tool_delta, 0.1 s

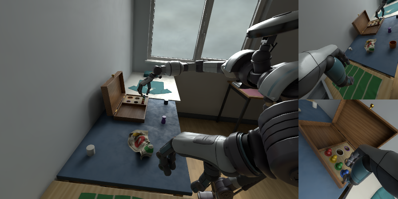R -6 547 1231, 0 100 -1, -94 0 -35, 34, tips 21 30 153, 30 85 155, 5 83 155. L 110 320 230, -6 100 5, 77 8 -64, 50, tips 21 -23 153, 30 -93 154, 6 -93 154. Base. Camera 1401, 3 44 90, 100 -7 0

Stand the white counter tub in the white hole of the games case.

R527519468500500500514t500493500i500509500m500510500 L500501500500500500499t500500500i500500500 B500500500
